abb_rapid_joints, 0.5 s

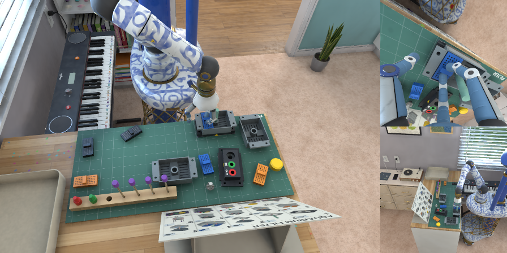R joints -138 -40 -96 131 -48 53 -18, 349 155 79, -2 5 -100, -1 100 5, 44, tips 0 -61 147, 13 6 148, -13 6 148. Torso joints 536. Base. Camera 959 6 873, -59 9 -81, 12 99 2
MoveAbsJ [-138.0,-39.7,-96.5,131.3,-48.0,53.5,-18.1], vmax, fine, tool0;
g_MoveTo 44.4;
Set_thumb [0.0,-61.3,147.2];
Set_index [13.1,6.5,148.1];
Set_middle [-13.3,6.3,148.2];
Set_torso [535.6];
Set_base [0.0,0.0,0.0];

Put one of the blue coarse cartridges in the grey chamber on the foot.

MoveAbsJ [-139.2,-40.1,-98.2,131.6,-49.2,52.4,-17.3], vmax, fine, tool0;
g_MoveTo 43.0;
Set_thumb [0.0,-61.4,147.1];
Set_index [12.0,6.3,147.7];
Set_middle [-12.1,6.2,147.9];
Set_base [-0.1,0.2,0.0];
